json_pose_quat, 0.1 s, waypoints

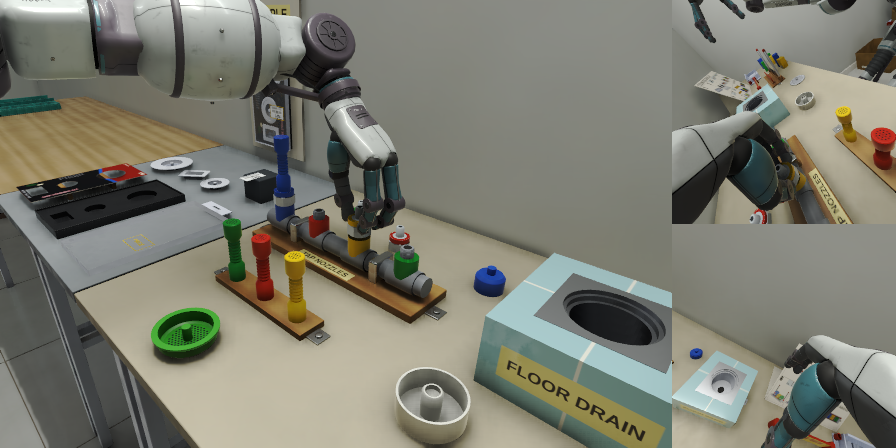R 693 0 356, 0 0 -100, 100 0 0, 119, tips 21 -14 152, 30 130 154, 6 130 155. L 720 461 104, 0 0 -100, -1 100 0, 26, tips 21 -33 153, 34 -79 154, 8 -79 154. Base. Camera 311 22 379, 57 69 -43, 77 -64 0
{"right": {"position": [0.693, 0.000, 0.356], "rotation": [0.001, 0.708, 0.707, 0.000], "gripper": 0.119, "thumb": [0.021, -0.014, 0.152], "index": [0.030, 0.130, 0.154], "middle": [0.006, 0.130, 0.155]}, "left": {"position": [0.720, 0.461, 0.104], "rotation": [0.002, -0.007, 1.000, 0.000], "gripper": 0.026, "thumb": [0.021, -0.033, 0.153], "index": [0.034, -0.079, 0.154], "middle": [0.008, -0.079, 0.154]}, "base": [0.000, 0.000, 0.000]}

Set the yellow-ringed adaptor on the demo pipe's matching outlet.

{"right": {"position": [0.694, 0.000, 0.355], "rotation": [0.000, 0.708, 0.707, 0.000]}, "left": {"position": [0.720, 0.459, 0.101], "rotation": [-0.007, 0.258, 0.966, 0.002], "gripper": 0.011, "thumb": [0.022, -0.040, 0.151], "index": [0.033, -0.076, 0.153], "middle": [0.008, -0.077, 0.153]}, "base": [0.000, -0.001, 0.000]}
